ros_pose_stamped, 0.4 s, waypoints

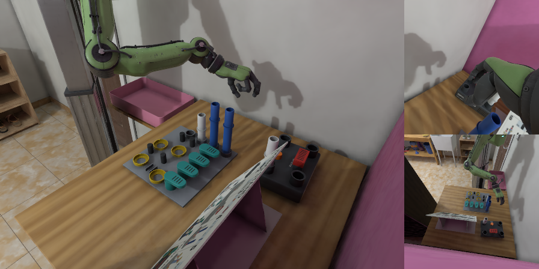R 498 -411 234, 37 -4 -93, 78 -53 33, 45, tips 15 17 124, 24 77 126, 6 77 125, -10 40 66. Base. Camera 170 -1147 662, 18 77 -61, 97 -22 0
pose: {position: {x: 0.4976, y: -0.4107, z: 0.2339}, orientation: {x: 0.862, y: 0.471, z: 0.156, w: 0.108}}
gripper: {position: 0.0447}
thumb: {thumb_x: 0.0147, thumb_y: 0.0171, thumb_z: 0.1244}
index: {index_x: 0.0239, index_y: 0.0767, index_z: 0.1256}
middle: {middle_x: 0.0059, middle_y: 0.0769, middle_z: 0.1251}
ring: {ring_x: -0.0101, ring_y: 0.0401, ring_z: 0.0661}
base: {forward: 0.0000, left: 0.0000, turn_left: 0.000}

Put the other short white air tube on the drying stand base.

pose: {position: {x: 0.4263, y: -0.3355, z: 0.2114}, orientation: {x: 0.750, y: 0.631, z: 0.175, w: 0.097}}
gripper: {position: 0.0443}
thumb: {thumb_x: 0.0148, thumb_y: 0.0163, thumb_z: 0.1244}
middle: {middle_x: 0.0059, middle_y: 0.0764, middle_z: 0.1250}
ring: {ring_x: -0.0100, ring_y: 0.0400, ring_z: 0.0654}
